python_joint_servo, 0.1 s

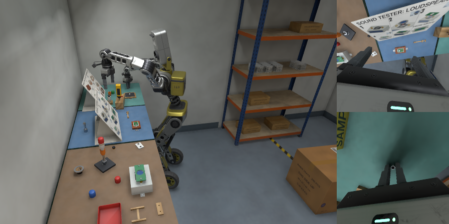R joints 84 49 -101 61 94 -74 34, 533 -397 16, 0 0 -100, -38 -93 0, 16. L joints -3 135 14 84 134 -100 6, 363 415 397, 0 0 -100, 0 -100 0, 110. Torso joints 375. Base. Camera -281 1757 991, 14 -86 -49, -98 -17 2
right.servo_j([1.459, 0.858, -1.759, 1.068, 1.639, -1.298, 0.596])
right.gripper.move(0.016)
left.servo_j([-0.061, 2.353, 0.245, 1.473, 2.347, -1.752, 0.104])
left.gripper.move(0.110)
torso.move(0.375)
base.move(0.000, 0.000, 0.000)

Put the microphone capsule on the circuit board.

right.gripper.move(0.009)
